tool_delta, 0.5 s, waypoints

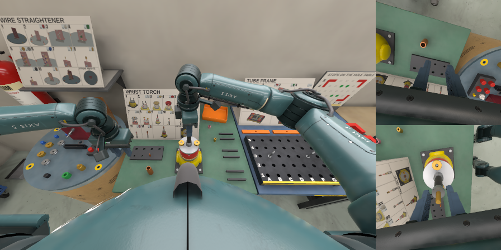R 4 376 307, 1 100 0, 8 0 -100, 31. L -243 426 233, 0 100 0, -100 0 -1, 30. Base. Head 0 49. Camera 644, 0 75 66, 100 0 0

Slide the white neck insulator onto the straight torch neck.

R500501463501500453513 L500500500 B500500500 E500500
